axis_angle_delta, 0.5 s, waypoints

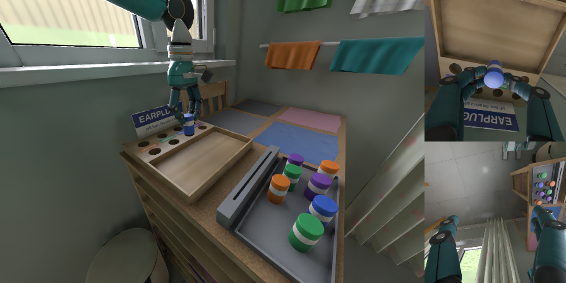R 428 -270 466, 0 0 -100, 0 100 0, 126, tips 0 -75 146, 12 74 147, -12 74 147. L 393 400 120, 0 0 -100, -97 -26 0, 26, tips 0 22 145, 12 -22 146, -12 -22 147. Base. Head 46 31. Camera 171 64 278, 59 61 -52, 72 -70 0

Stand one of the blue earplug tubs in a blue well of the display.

right position: 0.1 0.0 -0.1; rotation: -0.37 0.93 -0.10 0.1
left position: 2.1 9.0 -0.7; rotation: 0.04 -0.05 -1.00 8.7; gripper: 1.1; thumb: 0.0 -0.9 -0.2; index: 0.0 0.6 -0.2; middle: 0.0 0.8 -0.2
base: 0.0 0.0 0.0
